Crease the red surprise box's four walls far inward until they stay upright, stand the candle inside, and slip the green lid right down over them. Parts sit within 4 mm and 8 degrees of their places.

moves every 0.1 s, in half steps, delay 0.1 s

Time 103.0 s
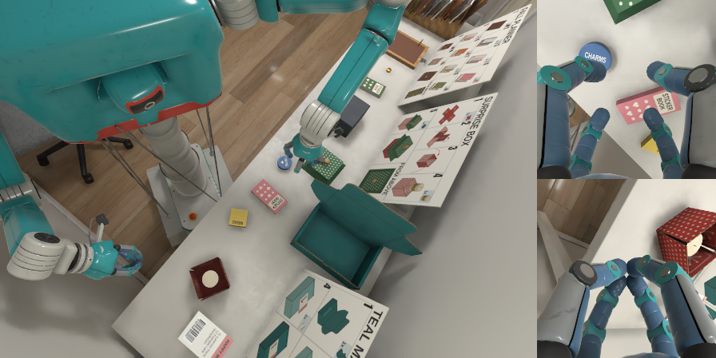C569 R426687262551586500561463430004t500491623i509500624m500509624r491500624e350677301 L537683337499600501593501464050t500531623i531500623m500468623r469500623e564589387

L597516532
L583524531
L565530523
L538520513
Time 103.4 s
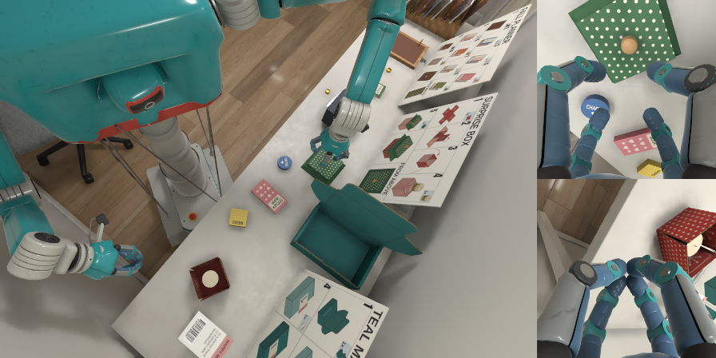C569 R426687262551586500561463430004t500491623i509500624m500509624r491500624e350677301 L556688344499600500593501464050t500531623i531500623m500468623r469500623e564590399

L513506505
hold
hold
hold
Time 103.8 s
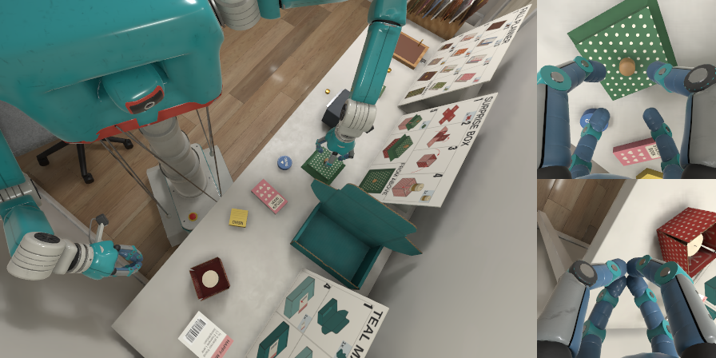C569 R426687262551586500561463430004t500491623i509500624m500509624r491500624e350677301 L560690345500600500593501464050t500531623i531500623m500468623r469500623e564591400

L502520500t500497500i498500500m500503500r503500500
L502542498t500488500i489500500m500511500r512500500
L502546500t500487500i488500500m500512500r513500500
L502538500t500487500i488500500m500513500r513500500
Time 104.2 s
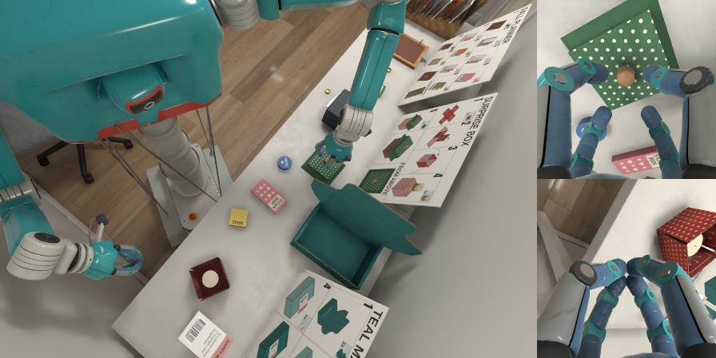C569 R426687262551586500561463430004t500491623i509500624m500509624r491500624e350677301 L560696344500600500593501464038t500525624i527500623m500474624r474500624e565593397

L502528502t500494500i489500500r507500500
L500522502t500494500i494500500m500506500r507500500e502510484
Lt500498499m500503499r503500499e500500490
Lt500494497i493500496m500508496r509500496
